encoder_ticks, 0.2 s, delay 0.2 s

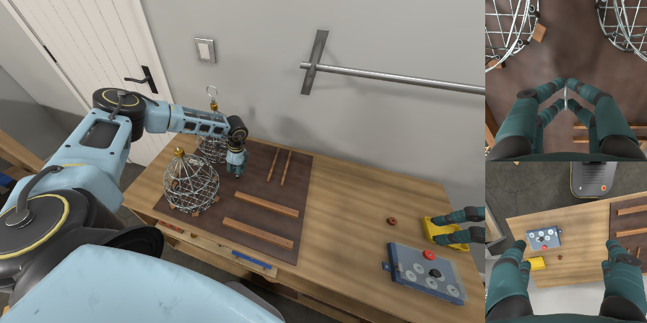R joints 110 71 -90 121 105 -103 -39, 387 -274 349, 0 0 -100, 0 100 0, 112, tips 19 -66 131, 19 66 131, -19 66 131, -19 -66 131. L joints 86 50 -114 88 -92 62 48, 497 281 70, 0 0 -100, 99 16 0, 0, tips 19 8 131, 19 -9 132, -19 -8 132, -19 8 132. Torso joints 767. Base. Head 30 50. Camera 120 38 663, 55 32 -77, 50 -87 0
3296,2859,1029,3422,3247,877,1607,112,19,-66,131,19,66,131,-19,66,131,-19,-66,131,3029,2615,748,3046,1003,2758,2598,0,19,8,131,19,-9,132,-19,-8,132,-19,8,132,767,0,0,2048,2389,2617

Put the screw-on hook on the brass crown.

3295,2860,1028,3423,3246,878,1607,112,19,-66,131,19,66,131,-19,66,131,-19,-66,131,3064,2630,746,3072,1016,2784,2601,0,19,2,129,19,0,128,-19,0,127,-19,-1,127,768,0,0,2048,2389,2617
